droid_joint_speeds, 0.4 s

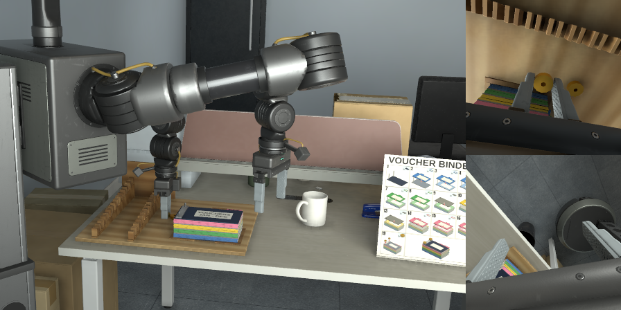R joints 113 49 -120 125 -71 5 56, 432 -330 994, 0 0 -100, -96 -29 0, 110. L joints 82 18 -114 92 -64 -8 112, 498 150 806, 0 0 -100, 78 62 0, 27. Torso joints 775. Base. Camera -626 -1259 1489, 68 68 -27, 71 -70 3

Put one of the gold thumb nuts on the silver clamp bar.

[0.00, 0.00, 0.00, -0.01, 0.00, 0.01, 0.00, 0.00, 0.16, -0.17, 0.28, -0.28, -0.32, 0.26, 1.08, 0.83, -0.003, 0.000, 0.000, 0.000]
